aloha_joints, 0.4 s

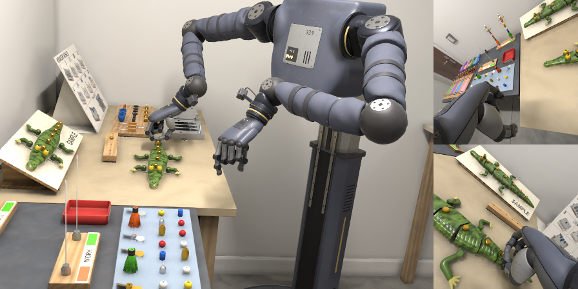R joints 37 78 -85 131 4 -70 108, 370 -344 34, 5 -2 -100, 89 -46 5, 0, tips 17 43 105, 19 52 106, 6 45 63, -10 41 57, -22 41 51. L joints 57 40 -87 130 22 -90 88, 419 101 103, 0 0 -100, -100 0 0, 34, tips 15 -13 124, 15 -80 125, 6 -43 74, -10 -41 66, -21 -39 60. Torso joints 794. Base. Camera 1177 1019 527, -58 -76 -29, -80 59 9
[0.989, 0.707, -1.523, 2.270, 0.375, -1.578, 1.536, 0.35, 0.015, -0.013, 0.124, 0.015, -0.080, 0.125, 0.006, -0.043, 0.074, -0.010, -0.041, 0.066, -0.021, -0.039, 0.060, 0.639, 1.354, -1.490, 2.278, 0.078, -1.218, 1.885, 0.00, 0.017, 0.043, 0.105, 0.019, 0.052, 0.106, 0.006, 0.045, 0.063, -0.010, 0.041, 0.057, -0.022, 0.041, 0.051, 0.794, 0.000, 0.000, 0.000]

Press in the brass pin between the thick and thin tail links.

[0.991, 0.700, -1.522, 2.263, 0.379, -1.580, 1.534, 0.35, 0.015, -0.012, 0.124, 0.015, -0.080, 0.125, 0.006, -0.044, 0.073, -0.010, -0.041, 0.066, -0.022, -0.039, 0.059, 0.677, 1.343, -1.560, 2.246, 0.064, -1.197, 1.909, 0.00, 0.023, 0.070, 0.080, 0.026, 0.024, 0.081, 0.006, 0.044, 0.063, -0.010, 0.043, 0.056, -0.021, 0.041, 0.051, 0.794, 0.000, 0.000, 0.000]
